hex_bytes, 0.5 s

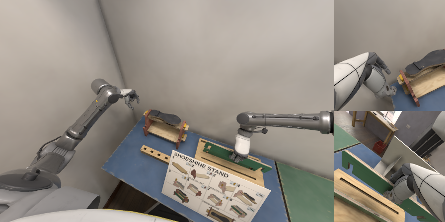R 390 633 259, 0 100 1, -40 1 -91, 4, tips 16 38 134, 24 58 136, 6 58 135, -11 57 131. L -208 490 546, 22 98 0, -40 9 -91, 25, tips 14 -22 134, 16 -80 136, 7 -47 80, -11 -43 71. Base. Camera 803, 0 71 70, 100 0 0

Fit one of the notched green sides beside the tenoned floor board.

6C47A02EB8478679ACFFF7F3800800800800800800800800800800800800800800800800800C13800800800800800800800800800800800800800800800
